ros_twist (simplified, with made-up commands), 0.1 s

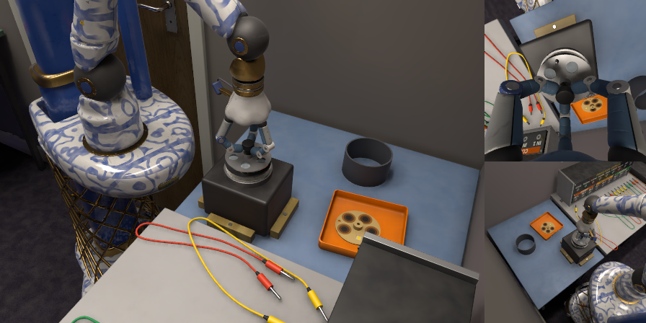R 386 155 936, 0 0 -100, 45 89 0, 21, tips 0 -19 131, 16 9 132, -16 9 132. Base. Camera 921 -311 1516, -58 49 -65, 65 76 -1

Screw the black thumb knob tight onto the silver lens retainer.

twist: {linear: {x: 0.000, y: 0.000, z: 0.000}, angular: {x: -0.02, y: 0.02, z: -1.98}}
gripper: {position: 0.006}
thumb: {thumb_x: 0.000, thumb_y: 0.000, thumb_z: 0.000}
index: {index_x: 0.000, index_y: 0.000, index_z: 0.000}
middle: {middle_x: 0.000, middle_y: 0.000, middle_z: 0.000}
cmd_vel: {linear: {x: 0.000, y: 0.000}, angular: {z: 0.00}}
